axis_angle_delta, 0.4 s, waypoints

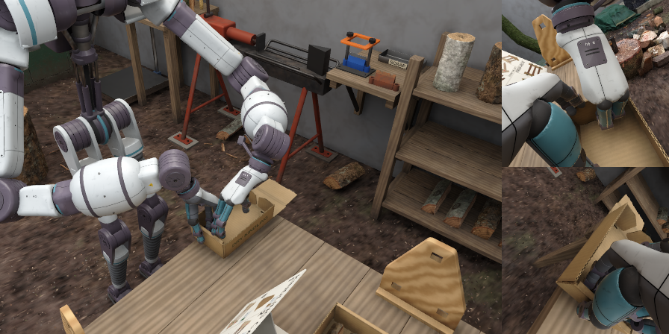R 559 -85 834, 30 -32 -90, 4 95 -32, 7, tips 21 48 153, 29 77 154, 6 74 152. L 603 -7 874, -4 -10 -99, -7 99 -10, 112, tips 21 7 153, 30 -128 154, 6 -123 154. Base. Camera 1210 -672 1772, -50 61 -62, 77 64 1

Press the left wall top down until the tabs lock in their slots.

right position: 0.1 0.1 -0.3; rotation: -0.75 0.65 0.07 0.2; gripper: 0.0; thumb: 0.0 1.3 -0.4; index: 0.0 -0.4 -0.1; middle: 0.0 -0.4 -0.2
left position: -0.1 0.2 -1.9; rotation: 0.98 0.17 0.04 1.9; gripper: 9.9; thumb: 0.0 0.1 0.0; index: 0.0 0.8 0.1; middle: 0.0 0.0 0.0
base: 0.0 0.0 0.0
